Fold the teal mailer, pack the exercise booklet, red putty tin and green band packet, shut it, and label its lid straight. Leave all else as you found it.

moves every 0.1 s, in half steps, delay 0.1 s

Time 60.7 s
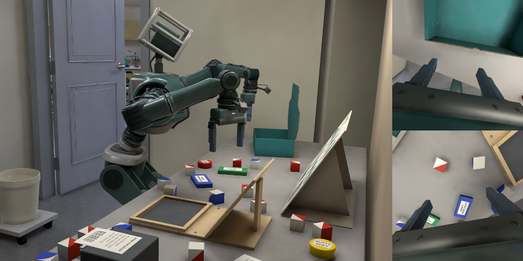C510 R524566564500600500423500436110e455539554 L564569730500600500483500401080e522513793

B483462508
B482461508
B482460509
B481459509
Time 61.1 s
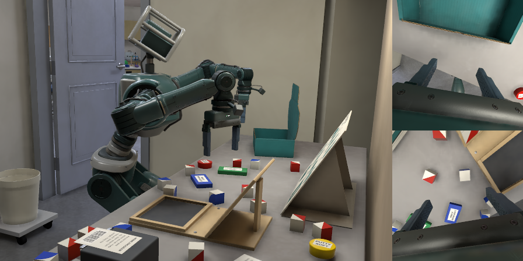C510 R519566550500600500425500434110e450539538 L555569717500600500486500401080e511513779

B481459509
B481458509
B482458509
B481458509
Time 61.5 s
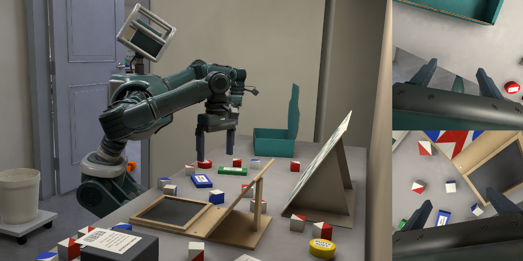C510 R514566535500600500427500432110e445539521 L545569703500600500488500401080e500513763

B481458509
B481459509
B481459509
B482460509
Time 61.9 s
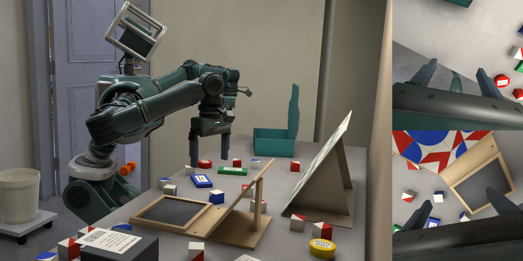C510 R510566519500600500428500430110e441539504 L536569688500600500491500400080e489513747

B482460509
B482461508
B483462508
L500500500 B484464508
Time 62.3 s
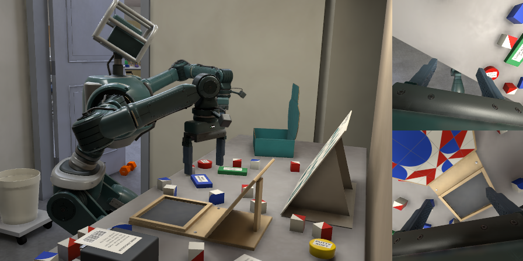C510 R505566504500600500430500428110e437539488 L528569674500600500493500400080e480513732

B484465508
B484466507
B485468507
B487470507
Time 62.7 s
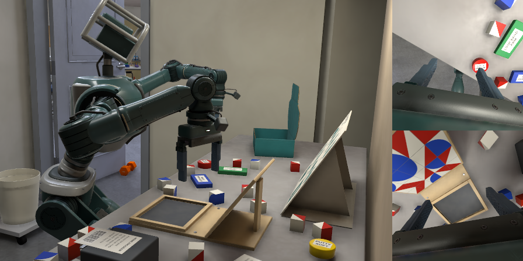C510 R502566492500600500432500427110e434539474 L521569662500600500496500400080e472513719

B488473506
B488475505
B489476505
B490478505
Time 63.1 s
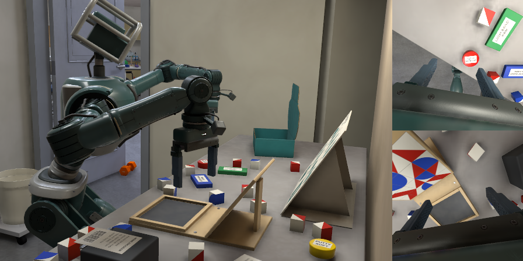C510 R500566481500600500433500426110e432539463 L516569652500600500497500400080e466513709

B492481504
B493484503
B494486503
B494489503
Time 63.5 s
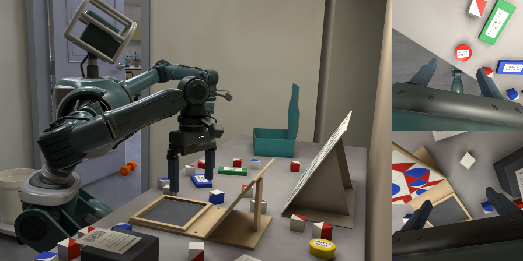C510 R498566475500600500434500425110e431539456 L512569645500600500498500400080e462513702

B496491502
B497494501
hold
hold
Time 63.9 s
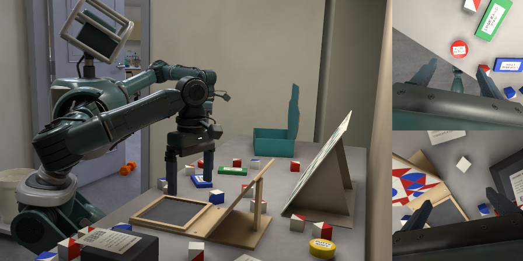C510 R498566471500600500434500425110e431539453 L511569642500600500499500400080e460513699

hold
hold
hold
hold
R508508479 L501518498
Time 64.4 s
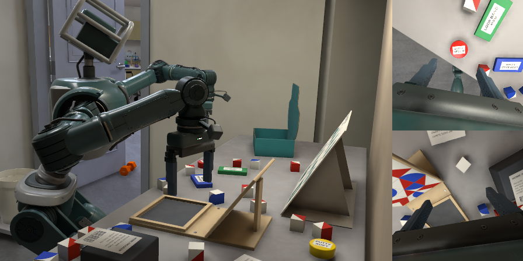C510 R498566472500600500434500425110e431539453 L511569642500600500499500400080e460513699

R518516455 L501536496
R529524429 L502558494
R539528415 L502570494
R554530413 L499578496
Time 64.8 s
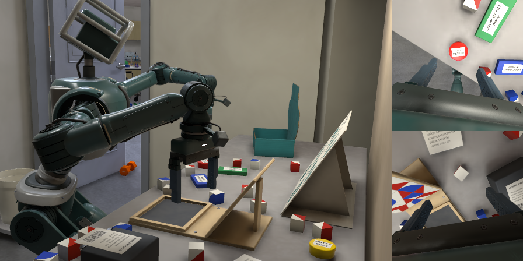C510 R502570461500600500434500425110e432539453 L511577641500600500499500400080e463518699

R568530423 L501574498e511524499
R583526439 L501560498
R592524452 L500540500
R597532464 L500522500
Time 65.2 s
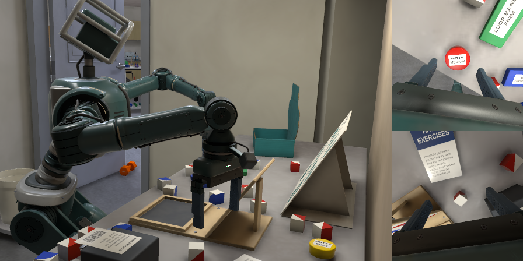C510 R516576446500600501434500425110e446534456 L511591641500600500499500400080e465522699

R590546472
R567570481 L500500500
R542588489e548510523
R520580495e524514511
